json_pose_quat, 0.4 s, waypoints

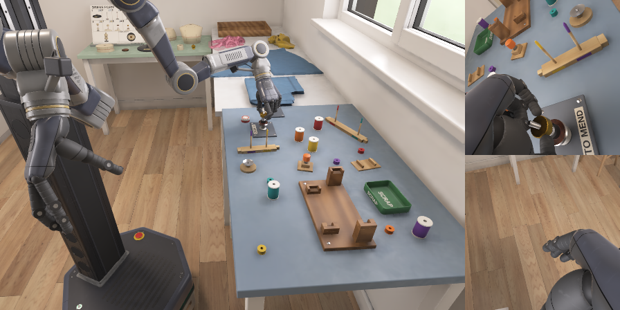R 347 -274 255, 52 20 -83, -15 -94 -32, 96, tips 15 -12 123, 21 106 124, 4 106 125, -13 107 122, -28 104 102. L 415 454 56, 0 0 -100, -68 73 0, 15, tips 18 -26 107, 17 -68 108, 6 -44 68, -10 -42 60, -22 -40 55. Base. Camera 704 -524 591, -32 76 -57, 92 39 -1
{"right": {"position": [0.347, -0.274, 0.255], "rotation": [0.135, -0.949, 0.115, -0.260], "gripper": 0.096, "thumb": [0.015, -0.012, 0.123], "index": [0.021, 0.106, 0.124], "middle": [0.004, 0.106, 0.125], "ring": [-0.013, 0.107, 0.122], "little": [-0.028, 0.104, 0.102]}, "left": {"position": [0.415, 0.454, 0.056], "rotation": [0.001, -0.366, 0.931, 0.002], "gripper": 0.015, "thumb": [0.018, -0.026, 0.107], "index": [0.017, -0.068, 0.108], "middle": [0.006, -0.044, 0.068], "ring": [-0.010, -0.042, 0.060], "little": [-0.022, -0.040, 0.055]}, "base": [0.000, 0.000, 0.000]}

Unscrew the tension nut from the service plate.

{"right": {"position": [0.347, -0.274, 0.254]}, "left": {"position": [0.416, 0.453, 0.057], "rotation": [0.000, -0.058, 0.998, 0.001], "little": [-0.021, -0.040, 0.055]}}
